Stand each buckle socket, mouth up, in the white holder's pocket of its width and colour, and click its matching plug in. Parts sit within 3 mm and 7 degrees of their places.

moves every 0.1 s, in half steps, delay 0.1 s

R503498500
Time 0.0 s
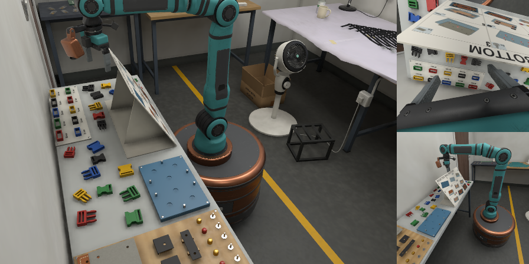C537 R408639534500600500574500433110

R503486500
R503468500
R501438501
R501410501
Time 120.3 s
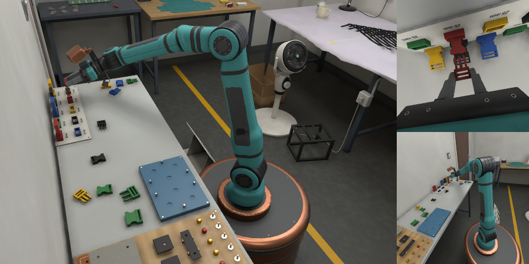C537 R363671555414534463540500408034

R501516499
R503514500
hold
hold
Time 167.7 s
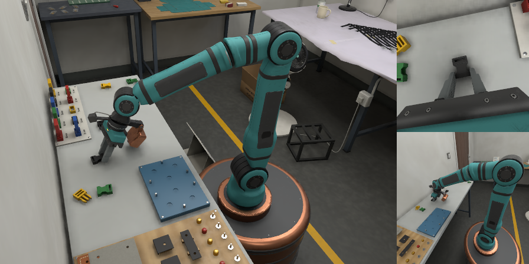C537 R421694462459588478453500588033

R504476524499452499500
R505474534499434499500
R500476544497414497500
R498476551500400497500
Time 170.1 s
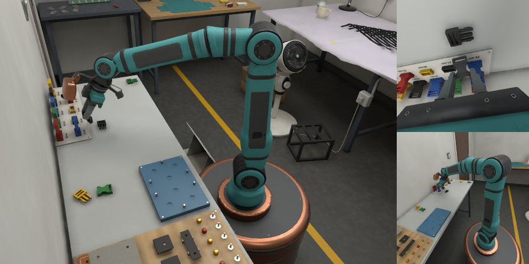C537 R393679508448584487538509408033

R438492539479494550500
R448496532483500541500
R461500523486504529500
R477500513492504518500
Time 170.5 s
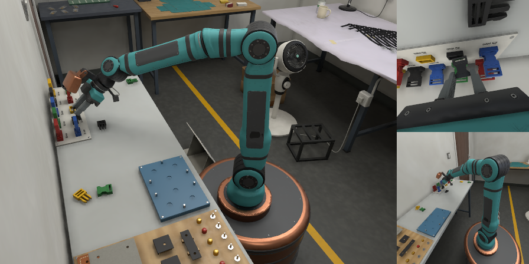C537 R384679513430567474543510410033

R490500507495502510500
hold
hold
hold
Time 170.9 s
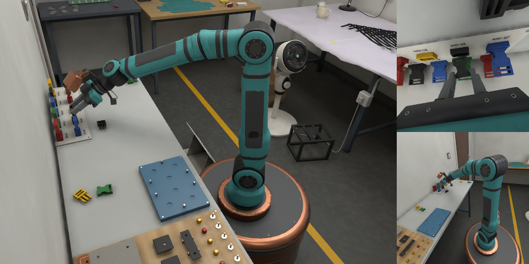C537 R380679515423558472540510409033

hold
R501502501
R500508500497500500500
R499510496
R497508491
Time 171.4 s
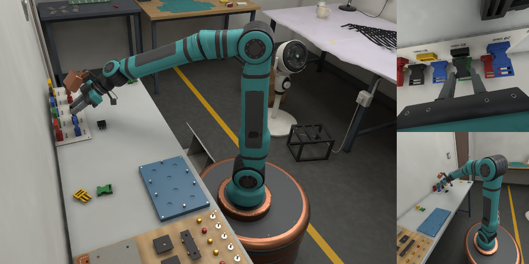C537 R380680516423558472540509409033

R500506492496500501500
R504508499491500505500
R507514504481500512500
R507518510474500516500
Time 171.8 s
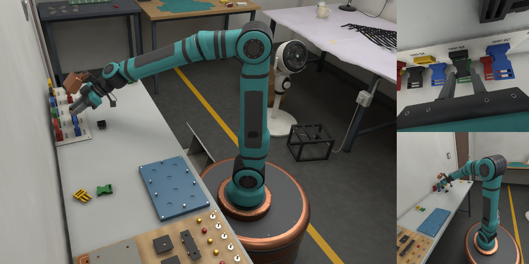C537 R379681515423557471540507409033

R507514510477500513500
hold
hold
hold
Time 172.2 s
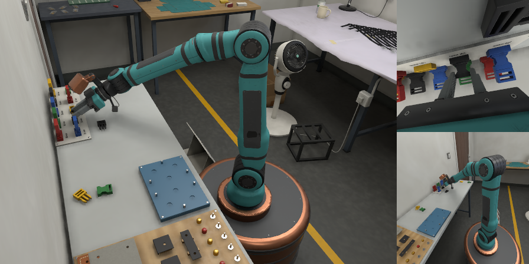C537 R380684516419547464540499408033

R503500500500500500500
hold
hold
hold
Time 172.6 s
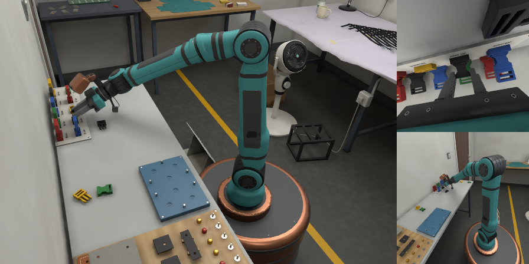C537 R380684516419546464540499408033

R503500500501500499515
hold
hold
R501496499
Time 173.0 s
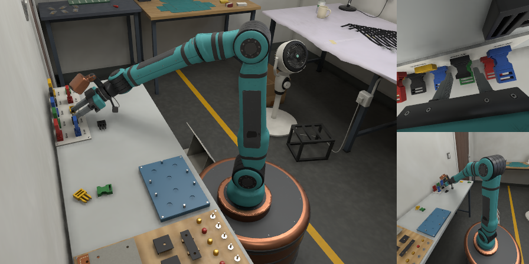C537 R380685516419547464540499408048

R503494500
R507486502502500496500
R513478502505500490500
R518476502509502478500
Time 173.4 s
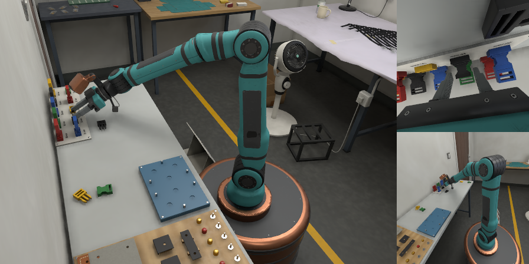C537 R380684516420548464540499408048

R523480501512504466500
R523488501516510455500
R524494502517518451500
R524496502517526448500
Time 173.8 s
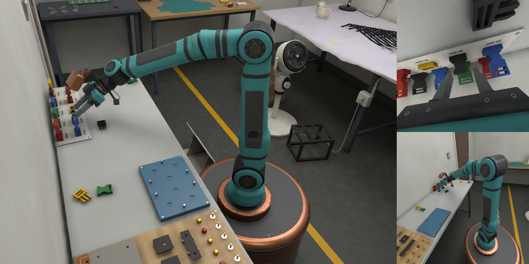C537 R383682516429564470538498407048

R525496501516534447500
R527498502513542444500
R530500502510554438500
R534502501508564432500
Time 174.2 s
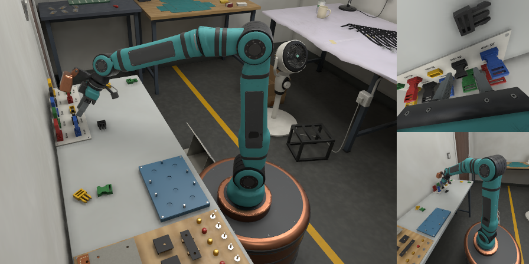C537 R387682516447584486520497402048

R540502501501578428500
R544504500494588423500
R548506499484598427500
R550508497477604434500
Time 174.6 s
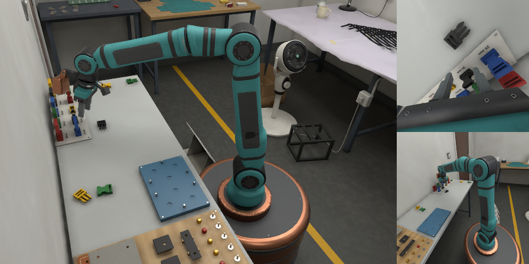C537 R392683516481598501478497403048

R553510495471610445500
R555510495469612455500
R554514493466602464500
R551514493464588471500
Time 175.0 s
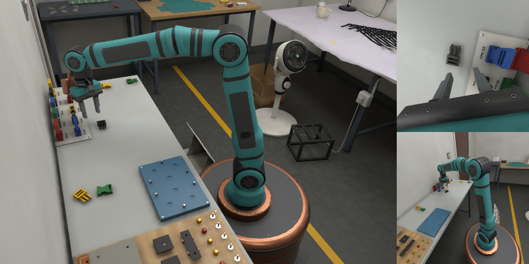C537 R400685515508599489426498432048

R543518493465564478500
R536520494469540482500
R524514496478518488500
hold
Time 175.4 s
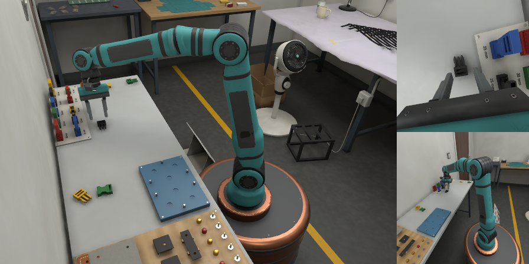C537 R406688514513594468407500462048

hold
hold
R503498500
hold
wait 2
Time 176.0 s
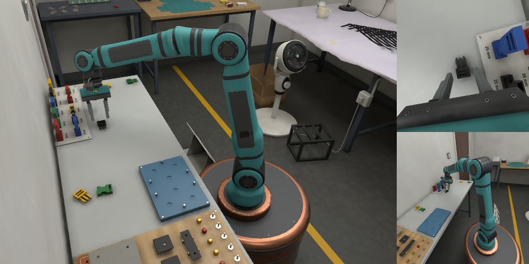C537 R407689514514592464407500463048

R503516500
R503530500
R503534500
R503524500
hold
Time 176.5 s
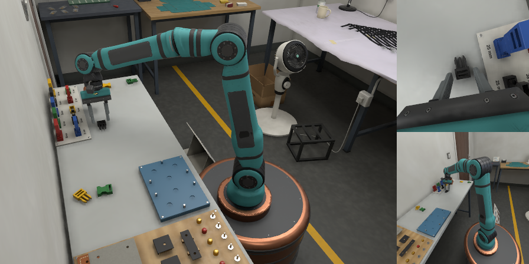C537 R407692514514592464407500463048

R503502500500500500460
R503498500500500500460
R503498500500500500460
hold
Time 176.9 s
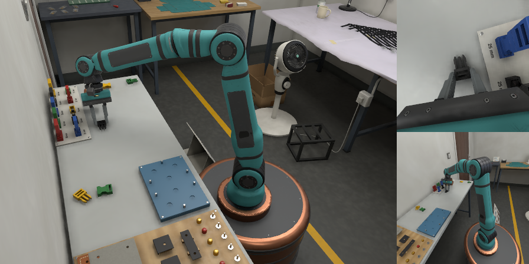C537 R408694514515592464407500463034

R501496501500498500500
R499486501500488500500
R493472501500474500500
R482458501501450501500
R474452502504428504500
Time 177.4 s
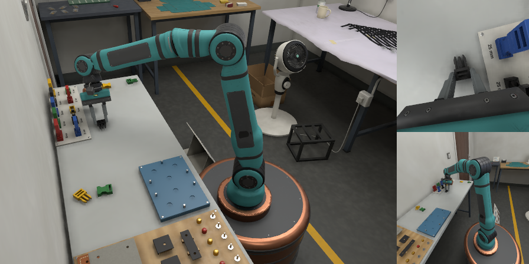C537 R407693514516592465409500458034

R465450503512410513500
R462450503522402523500
R459452503529400539500
R459452503530402552500
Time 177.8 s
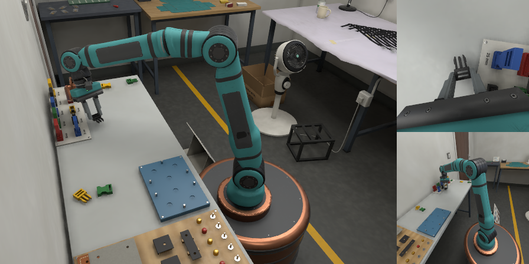C537 R403687515524594475430499429034

R459456503526406566500
R459460506520412574500
R459462503512416582500
R460462504503422588500
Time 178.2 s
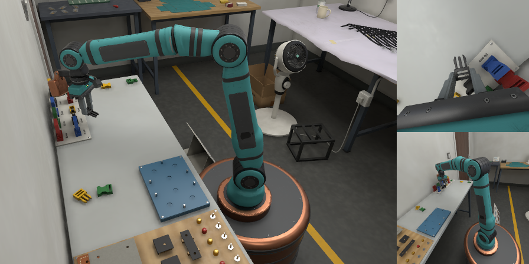C537 R395679515499600499482499402034

R462466503493432589500
R463468505487440586500
R466472505482454580500
R470474506479466574500
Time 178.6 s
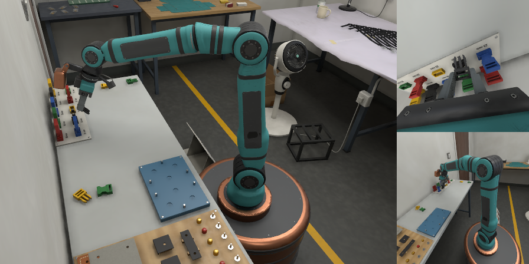C537 R388674515456589488524499403034

R474478508477478569500
R477480508477488563500
R478484509478494556500
R483488508482498548500
